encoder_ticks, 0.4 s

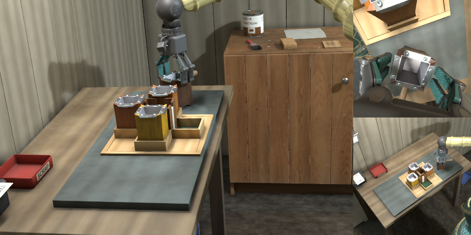R joints 158 67 18 105 -71 -79 -18, 638 -558 121, 0 0 -100, 63 -78 0, 98. Torso joints 519. Camera 775 1277 727, -7 -92 -38, -99 10 -8
3845,2807,2247,3243,1243,1153,1847,98,519

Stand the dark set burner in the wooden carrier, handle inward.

3832,2816,2249,3248,1230,1162,1851,68,518
